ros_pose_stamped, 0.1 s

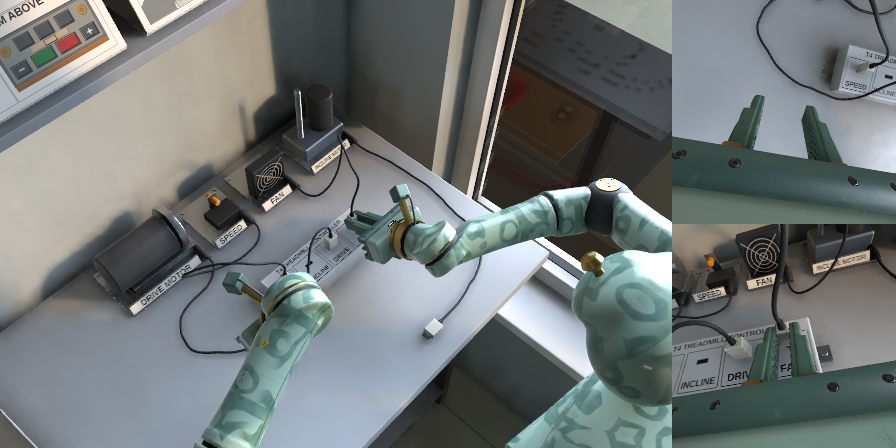R 662 -21 71, 88 14 -46, 16 -99 0, 13. L 533 256 143, 42 7 -90, 16 -99 0, 42. Base. Camera 25 479 1162, 48 -34 -81, -60 -80 -1
right_pose: {position: {x: 0.6622, y: -0.0211, z: 0.0706}, orientation: {x: -0.850, y: -0.070, z: -0.520, w: 0.042}}
right_gripper: {position: 0.0129}
left_pose: {position: {x: 0.5328, y: 0.2560, z: 0.1431}, orientation: {x: -0.973, y: -0.078, z: -0.219, w: 0.017}}
left_gripper: {position: 0.0419}
base: {forward: 0.0000, left: 0.0000, turn_left: 0.000}

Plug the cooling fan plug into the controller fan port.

right_pose: {position: {x: 0.6615, y: -0.0209, z: 0.0622}, orientation: {x: -0.850, y: -0.070, z: -0.520, w: 0.042}}
right_gripper: {position: 0.0000}
left_pose: {position: {x: 0.5330, y: 0.2560, z: 0.1429}, orientation: {x: -0.973, y: -0.078, z: -0.218, w: 0.017}}
base: {forward: -0.0001, left: 0.0002, turn_left: 0.000}
